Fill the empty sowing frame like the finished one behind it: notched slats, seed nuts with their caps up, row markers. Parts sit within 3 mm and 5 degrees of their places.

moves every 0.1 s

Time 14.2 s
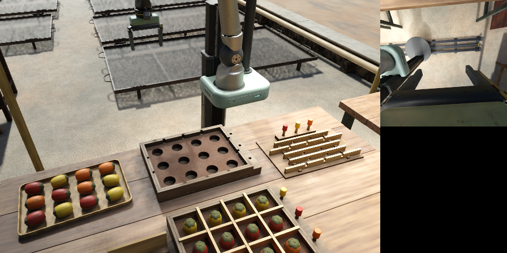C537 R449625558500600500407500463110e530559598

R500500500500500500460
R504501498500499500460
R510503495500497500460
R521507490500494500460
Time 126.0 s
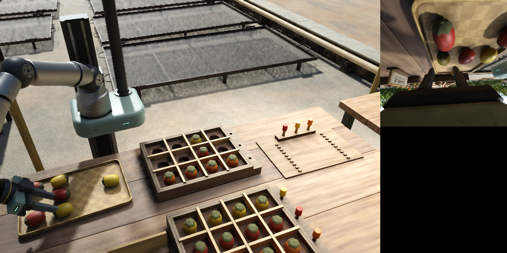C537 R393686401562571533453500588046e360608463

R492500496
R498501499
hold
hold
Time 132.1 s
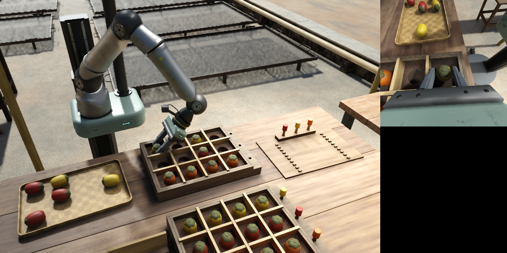C537 R463691469434571476465499594043e442585510

hold
R500500500
hold
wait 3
R500493500
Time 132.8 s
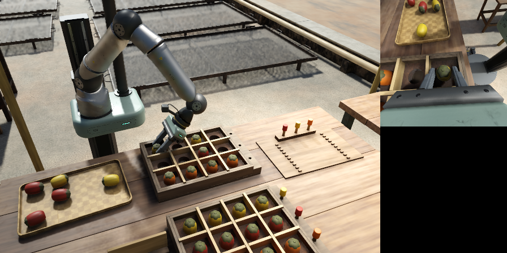C537 R463690470434571475464499593043e442585510

R499484499
R491476496
R481473492
R466481486500501500500
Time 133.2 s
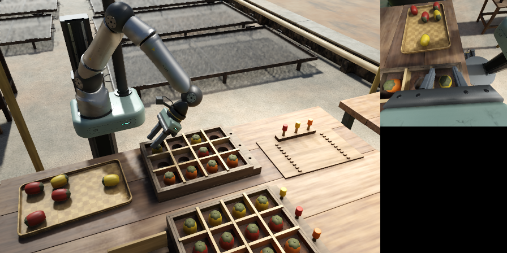C537 R457680467434571475465500593043e436580512

R456493481500502500506
R451500478500502501500e477489493
R451502479500502501500e478491492
R451504479500502500500
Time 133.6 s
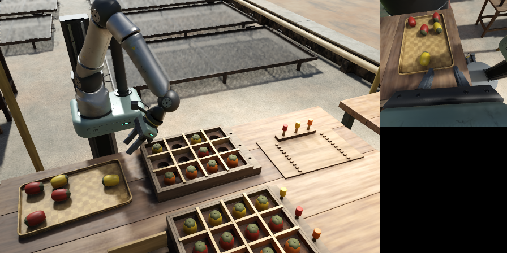C537 R436680457433571478468499595049e426574510

R451504479
R451505479500501500500
R451505479500502500500
R451504479500502500500
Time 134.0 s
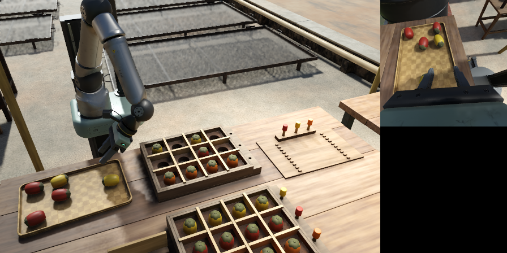C537 R414682447433571479470499595049e419572507

R451504479499502500500
R451504479
R451504479500501500500
R451504479500502500500
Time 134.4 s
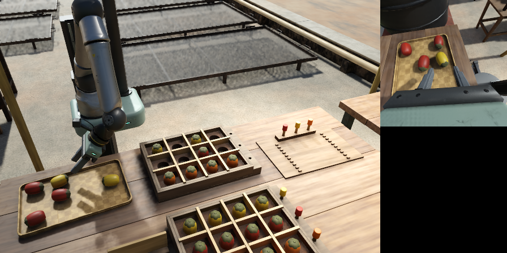C537 R392684438432571481472500596049e413572503

R452504479
R454504479500501500500e485504485
R458504481500501500500e486505485
R469503486e490504489
